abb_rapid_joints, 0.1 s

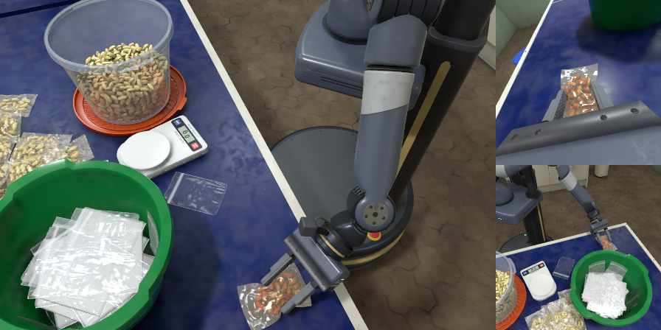R joints -107 76 63 89 -39 126, 0 675 788, 45 68 -58, 84 -55 1, 50. Torso joints 522. Camera -58 936 1510, 25 -55 -80, -92 -40 0
MoveAbsJ [-107.0,76.4,62.5,88.9,-38.9,126.0], vmax, fine, tool0;
g_MoveTo 50.0;
Set_torso [521.6];

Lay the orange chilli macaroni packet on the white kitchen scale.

MoveAbsJ [-106.4,72.4,65.6,89.7,-38.5,124.5], vmax, fine, tool0;
g_MoveTo 49.6;
